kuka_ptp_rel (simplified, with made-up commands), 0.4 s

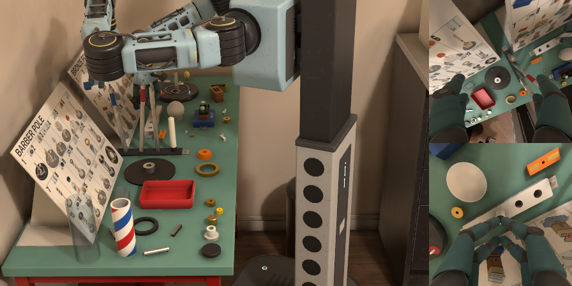R joints 80 18 -106 63 90 -69 -39, 556 -113 60, 0 -1 -100, 9 100 -1, 0, tips 19 -8 131, 19 8 131, -19 6 131, -19 -8 131. L joints 88 43 -77 102 90 -102 143, 472 162 282, 0 0 -100, -10 -100 0, 112, tips 19 66 131, 19 -66 131, -19 -66 131, -19 66 131. Torso joints 716. Base. Camera -556 1457 906, 43 -77 -47, -89 -46 -5

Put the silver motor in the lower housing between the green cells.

R: PTP_REL {A1 0.65, A2 0.40, A3 0.25, A4 0.68, A5 0.18, A6 -0.63, A7 0.14}
R: SET_thumb({thumb_x 0.0, thumb_y -0.9, thumb_z -0.4})
R: SET_ring({ring_x 0.0, ring_y -0.2, ring_z 1.2})
